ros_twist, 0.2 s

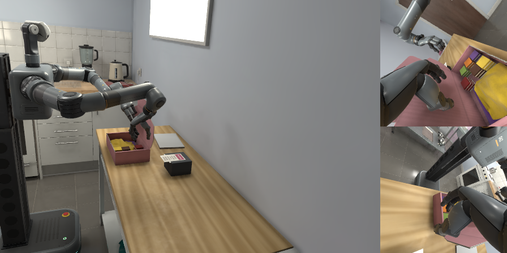R 534 -375 987, 24 9 -97, -81 57 -15, 50, tips 17 13 124, 27 80 124, 6 81 125, -16 81 121. L 542 -74 980, 41 -22 -88, -2 97 -25, 55, tips 17 -11 124, 27 -83 125, 6 -83 124, -13 -40 66. Base. Camera 253 -1598 1478, 38 87 -32, 92 -37 9

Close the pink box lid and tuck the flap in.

right_twist: {linear: {x: 0.065, y: 0.059, z: 0.037}, angular: {x: 0.19, y: 0.08, z: -0.19}}
right_gripper: {position: 0.059}
right_thumb: {thumb_x: 0.000, thumb_y: -0.013, thumb_z: 0.000}
right_index: {index_x: 0.001, index_y: 0.011, index_z: 0.000}
right_middle: {middle_x: 0.000, middle_y: 0.009, middle_z: 0.000}
right_ring: {ring_x: -0.001, ring_y: 0.009, ring_z: 0.000}
left_twist: {linear: {x: 0.048, y: 0.035, z: 0.023}, angular: {x: -0.03, y: -0.19, z: 0.08}}
left_gripper: {position: 0.056}
left_thumb: {thumb_x: 0.000, thumb_y: 0.000, thumb_z: 0.000}
left_index: {index_x: 0.000, index_y: 0.000, index_z: 0.000}
left_middle: {middle_x: 0.000, middle_y: 0.000, middle_z: 0.000}
left_ring: {ring_x: 0.000, ring_y: 0.000, ring_z: 0.000}
cmd_vel: {linear: {x: 0.000, y: 0.000}, angular: {z: 0.00}}
